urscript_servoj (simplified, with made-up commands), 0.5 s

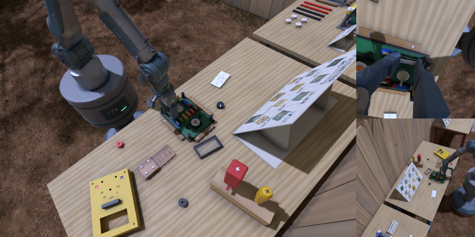R joints -22 25 121 1 36 -72, 441 166 38, -4 0 -100, -100 -4 4, 36. Torso joints 100. Base. Camera 892 -25 697, -49 25 -84, 62 78 -13
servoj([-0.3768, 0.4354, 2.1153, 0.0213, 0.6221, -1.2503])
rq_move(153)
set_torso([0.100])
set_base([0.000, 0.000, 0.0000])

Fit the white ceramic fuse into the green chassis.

servoj([-0.3869, 0.4447, 2.1177, 0.0216, 0.6101, -1.2408])
rq_move(178)
set_base([0.000, 0.000, -0.0001])
